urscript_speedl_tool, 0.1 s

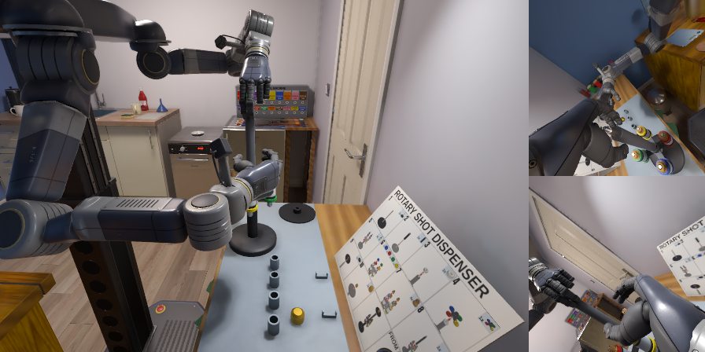R -26 209 560, -25 -1 97, 97 1 25, 44, tips 15 17 124, 24 77 126, 6 76 125, -10 40 66, -21 39 59. L -39 135 703, 0 100 0, 8 0 100, 34, tips 15 -22 124, 24 -72 126, 7 -71 125, -10 -41 60, -22 -40 55. Base. Camera 565, 0 42 91, 100 0 0

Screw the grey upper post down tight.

speedl(in_tool([0.000, 0.000, 0.000, 0.00, 0.00, 0.00]), a=5) # right
rq_move(137) # right
set_thumb([0.000, 0.000, 0.000]) # right
set_index([0.000, 0.000, 0.000]) # right
set_middle([0.000, 0.000, 0.000]) # right
set_ring([0.000, 0.000, 0.000]) # right
set_little([0.000, 0.000, 0.000]) # right
speedl(in_tool([-0.006, -0.008, -0.002, 0.01, 0.02, -1.80]), a=5) # left
rq_move(164) # left
set_thumb([0.000, 0.000, 0.000]) # left
set_index([0.000, 0.000, 0.000]) # left
set_middle([0.000, 0.000, 0.000]) # left
set_ring([0.000, 0.006, 0.014]) # left
set_little([0.000, 0.000, 0.000]) # left
set_base([0.000, 0.000, 0.00])
